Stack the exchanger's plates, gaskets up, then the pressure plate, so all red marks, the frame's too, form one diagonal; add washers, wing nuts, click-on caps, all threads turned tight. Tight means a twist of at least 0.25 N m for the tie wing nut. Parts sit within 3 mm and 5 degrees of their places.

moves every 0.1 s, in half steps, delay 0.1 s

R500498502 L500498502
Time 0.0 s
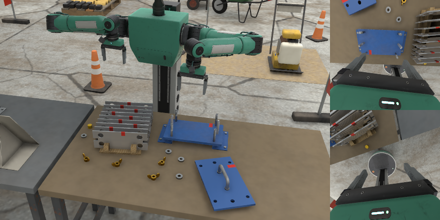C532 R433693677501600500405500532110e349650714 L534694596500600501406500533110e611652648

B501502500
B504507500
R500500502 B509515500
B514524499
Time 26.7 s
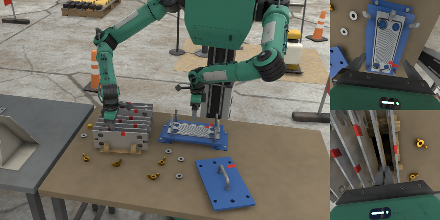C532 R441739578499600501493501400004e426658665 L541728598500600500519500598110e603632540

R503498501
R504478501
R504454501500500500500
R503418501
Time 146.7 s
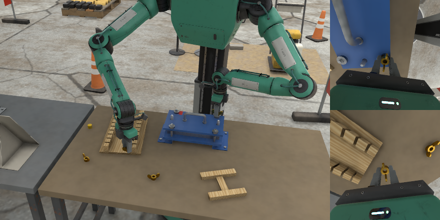C532 R463744551499600500564501423023e427648627 L570733610500600501541499591023e648665559

R602456572502510499500
R602458572500510500500
R604458573500510500500
R602460572502510499500
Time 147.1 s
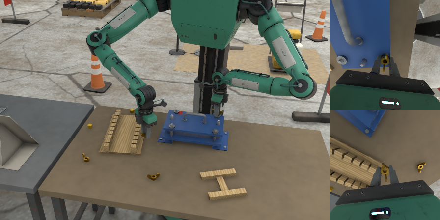C532 R484734565499600500559501419023e425647629 L570733610500600501541499591023e648665559

R602462572502510499500
R595468568502508499500
R576480555500506500500
R556492540500506500500
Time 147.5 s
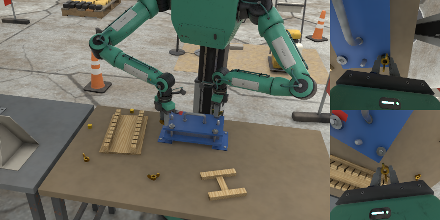C532 R505727580499600500553501415023e428650627 L570733610500600501541499591023e647665559

R531498523e511506491
hold
hold
hold
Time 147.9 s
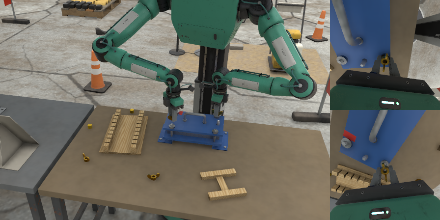C532 R512726585499600500551501414023e431652625 L570733610500600501541499591023e647665559

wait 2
R498498501
hold
R499498503
hold
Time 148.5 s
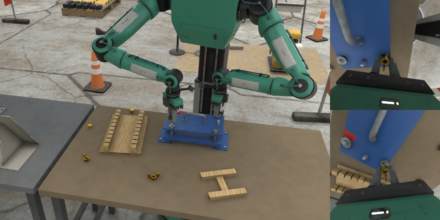C532 R512726585499600500551501414023e431652625 L570733610500600501541499591023e647665559

hold
R499508503
R499520503
R499530503
R501532502
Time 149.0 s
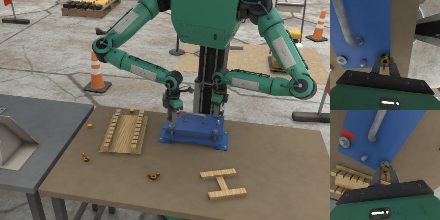C532 R512729585499600500551501414023e431653625 L570733610500600501541499591023e647665559

R501526502
R499518503
R499508503
hold
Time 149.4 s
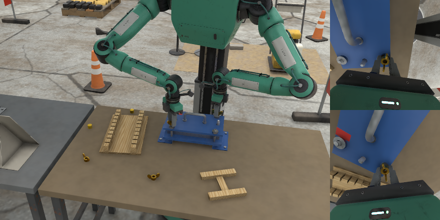C532 R512733585499600500551501414023e432655626 L570733610500600501541499591023e647665559

hold
R499510503500518500500
R499510503500542500500
R500510504499574498500
R500510504499598498500
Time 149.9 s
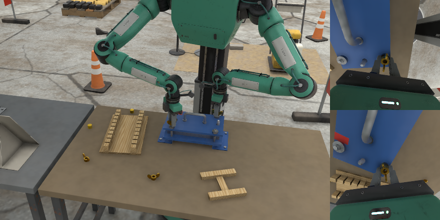C532 R512733585499600500539501408023e433657627 L570733610500600501541499591023e647665559

R500508504500612500500
R500508504500618500500
R501506506500618500500e517546536
R501506506499616498500
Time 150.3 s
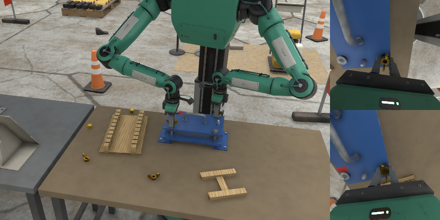C532 R512733585499600500466500406023e435666635 L570733610500600501541499591023e647665559

R502504504500602500500
R502502504500582500500
R501496502500548500500
R501492502500520500500
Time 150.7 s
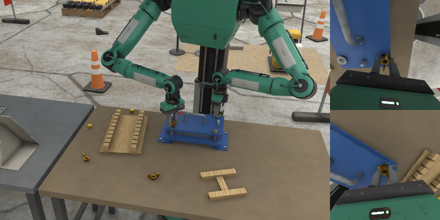C532 R512734585499600500412499452022e439674641 L570733610500600501541499591023e647665559

R501492502
hold
hold
hold
R499496503
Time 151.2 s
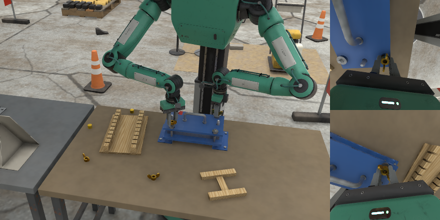C532 R512733585499600500408499460022e439675642 L570733610500600501541499591023e647665559

R499494503
hold
R501496502
hold
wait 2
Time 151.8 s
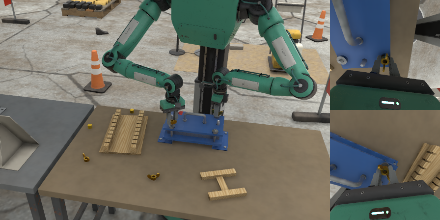C532 R512732585499600500408499460022e439675642 L570733610500600501541499591023e647665559

R502496504500488500500
R501494502500474500500
R499492503500458500500
R499492503500448500500
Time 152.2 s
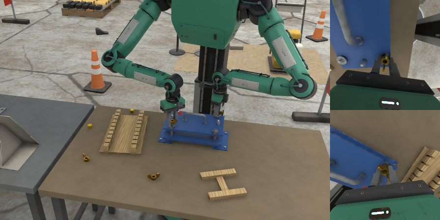C532 R512732585499600500414499449022e438674641 L570733610500600501541499591023e647665559

R501490502500442500500
R501490502500440500500e484468474
R499490503500438500500
R498490501500440500500
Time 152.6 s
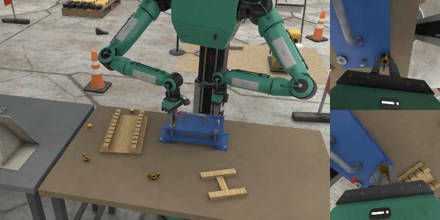C532 R512730585499600500443499418022e436669637 L570733610500600501541499591023e647665559

R501490502500440500500
R501490502500440500500
R502490504500440500500
R501490502500440500500
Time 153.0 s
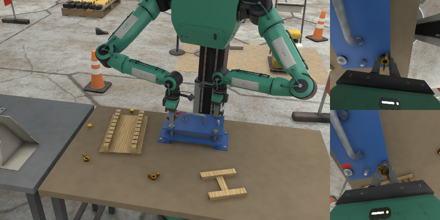C532 R512728585499600500483500401022e433663632 L570733610500600501541499591023e647665559

R501492502500440500500
R499490503500440500500
R499490503500440500500
R501492502500446500500
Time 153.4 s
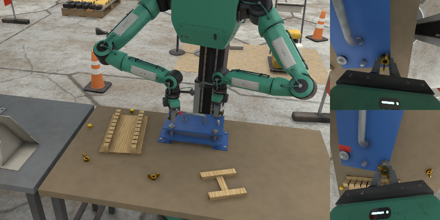C532 R512727585499600500527501404022e432657629 L570733610500600501541499591023e647665559

R501492502500460500500
R499494503500476500500
hold
R501498502499496498500
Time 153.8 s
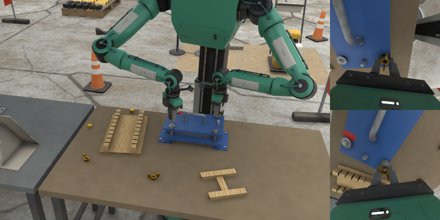C532 R511726585499600500551501414022e431653626 L570733610500600501541499591023e647665559

hold
hold
R499508503e503498497
R499518503
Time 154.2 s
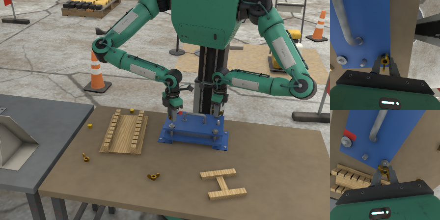C532 R512726585500600500551500414022e431653626 L570733610500600501541499591023e647665559

R498528501
R498532501
R498522501
R499508503498500501500
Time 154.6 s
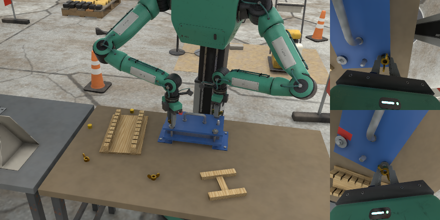C532 R511732585500600500551501414022e431655627 L570733610500600501541499591023e647665559

hold
hold
hold
R501500502
R501502502
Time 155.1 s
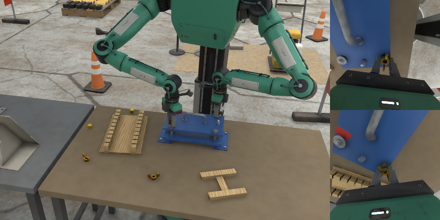C532 R511733585499600500551500414022e432656627 L570733610500600501541499591023e647665559

R499504503
R499504503
R499504503
R501506502
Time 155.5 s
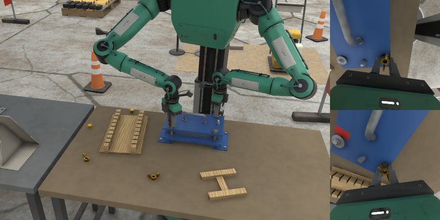C532 R511734585499600500551500414022e432656627 L570733610500600501541499591023e647665559

hold
R501504502
hold
R502504504
hold
R503504501
hold
R500502500
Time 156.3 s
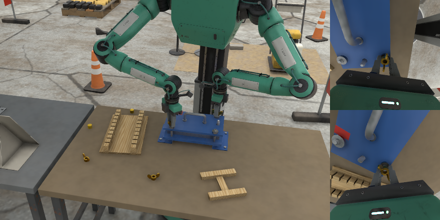C532 R511734585499600500551500414022e432656627 L570733610500600501541499591023e647665559

R499502503
R497504503
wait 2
R497504508
hold
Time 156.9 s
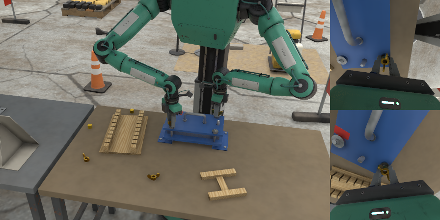C532 R511734585500600500551500414022e432656627 L570733610500600501541499591023e647665559

R500504509501500502500
R503504505
hold
R505504502
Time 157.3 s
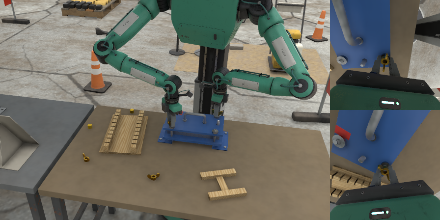C532 R511734585499600500551501414022e432656627 L570733610500600501541499591023e647665559

hold
R504504500
R504504498
R501504497
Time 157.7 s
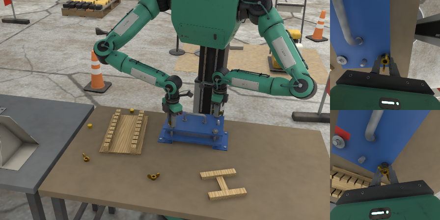C532 R511734585499600500551501414022e432656627 L570733610500600501541499591023e648665559

R497504499
R496504500
R493504499
R490504498
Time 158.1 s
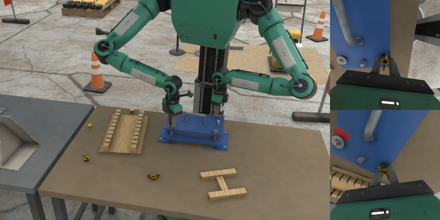C532 R511734584499600500551501414022e432656627 L570733610500600501541499591023e647665559

R492504502
R494504505
R494504507
R495504509
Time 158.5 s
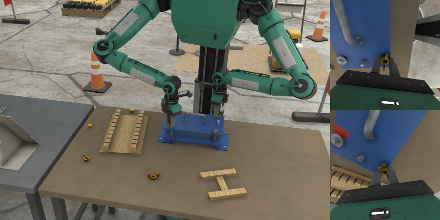C532 R510734584499600500551500414021e432656627 L570733610500600501541499591023e647665559

R498504510
R499504512
R501504511
R504504509
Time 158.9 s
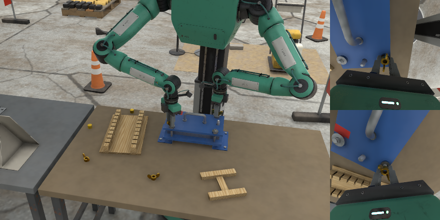C532 R510734585499600500551500414021e431656628 L570733610500600501541499591023e647665559

hold
R503506507
R505506506
R507504506
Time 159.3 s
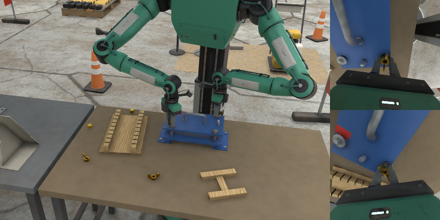C532 R510734585499600500551500414021e431656628 L570733610500600501541499591023e647665559

hold
R504504505
R505504502
R504504500
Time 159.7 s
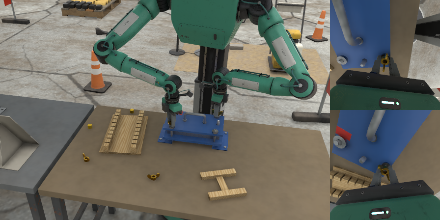C532 R511734586499600500551500414021e432656627 L570733610500600501541499591023e647665559

R504504500
R501500502
R500500504
R500502504
R500504504
R500504504500500500500
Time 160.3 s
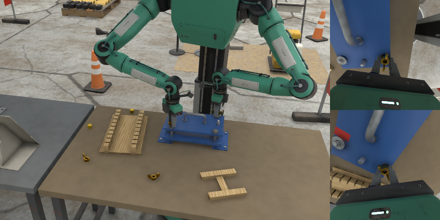C532 R512735585499600500551501414021e432657627 L570733610500600501541499591023e647665559

R500506504
hold
R499506503502500499500
R499504503
hold
R500504504
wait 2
R501504502
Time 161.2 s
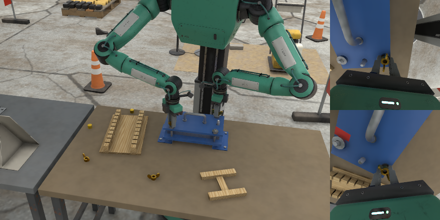C532 R512735585499600501551501414021e432657627 L570733610500600501541499591023e647665559

hold
R499504503
R496504502
hold
R497502503
R496504506
hold
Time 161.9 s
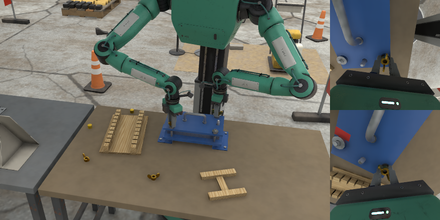C532 R512735585499600501551501414021e432657627 L570733610500600501541499591023e647665559

R498504505
R499504507
hold
R502504508
hold
R503504505
R504504505
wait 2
R503504501
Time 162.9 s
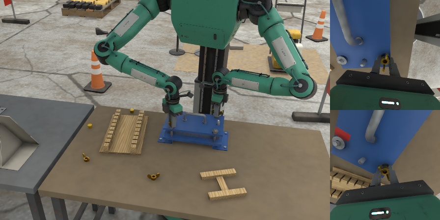C532 R512735585499600501551501414021e433657627 L570733610500600501541499591023e648665559

R504504500
R503504501
R502504499
R499502498
hold
R497504499
R495504498
hold
R494502501
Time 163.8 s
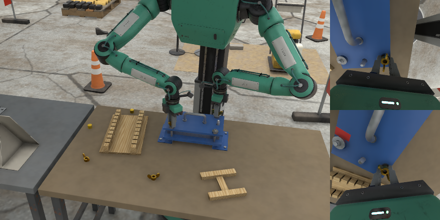C532 R512735585499600501552501414021e432657627 L570733610500600501541499591023e647665559

R492502502
R491504504
hold
R492504506
R493504508
R492504510
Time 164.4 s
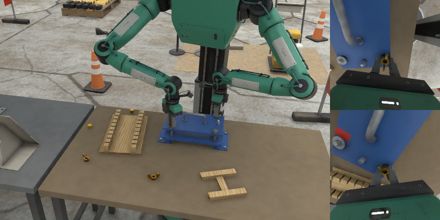C532 R512735585500600501552501414021e432657627 L570733610499600501541499591023e647665559

R494504511
R499498503500500500500 L499498503
hold
L499498503500500500500
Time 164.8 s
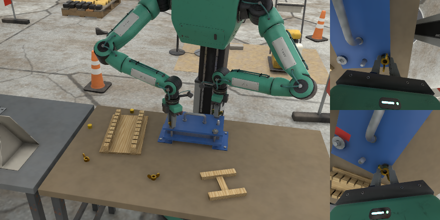C532 R512735585500600501552501414021e432657628 L570733610500600501541499591023e647665559

hold
hold
R498500505500518500500
R498502505500542500500
R498502505500574500500
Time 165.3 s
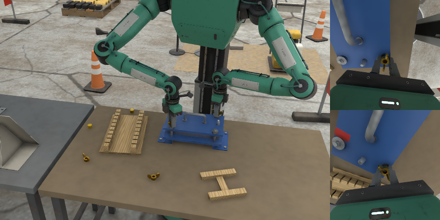C532 R512735585500600501548501412021e432657628 L570733610500600501541499591023e647665559

R499502507500598500500
R499502507499610498500
R500502509499616498500
R500502509499616498500
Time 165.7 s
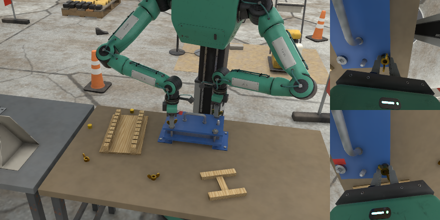C532 R512735586500600500486500401021e434665634 L570733610500600501541499591023e647665559

R501502511500614500500e520546539
R501502511500602500500e520538533
R501500511501580497500
R501496511502548499500
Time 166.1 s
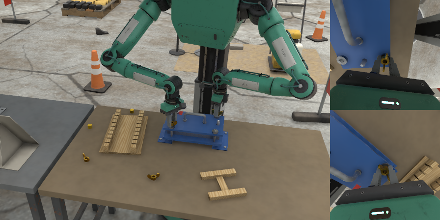C532 R512735586499600499420499441021e438674642 L570733610500600501541499591023e647665559

R501492511502522499500
R501490511
hold
hold
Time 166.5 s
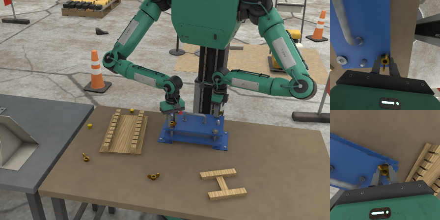C532 R512735586500600499408499460021e439677645 L570733610500600501541499591023e647665559

R500498504500500500500 L500498504
hold
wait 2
R499498503 L499498503
hold
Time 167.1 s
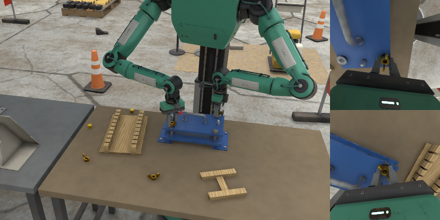C532 R512735586500600499408499460021e439677645 L570733610500600501541499591023e647665559

hold
hold
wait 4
R499498503500500500538 L499498503500500500537
hold
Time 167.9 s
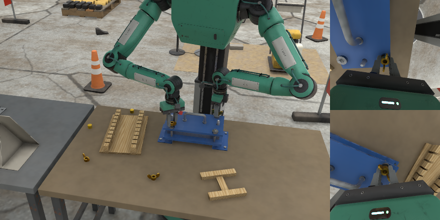C532 R512735586500600499408499460021e439677644 L570733610500600501541499591023e647665559

hold
hold
hold
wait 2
R499490503 L503494505
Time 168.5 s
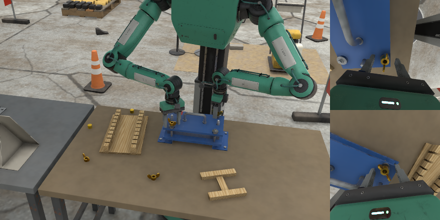C532 R512735586500600499408499460059e439677644 L570733610500600501541499591060e647665559

R496480502 L502486510
R494474496500496500500 L501480517500498500500
R494476487500494500500 L496480520500494500500
R495484474500486500500 L486486526500486500500
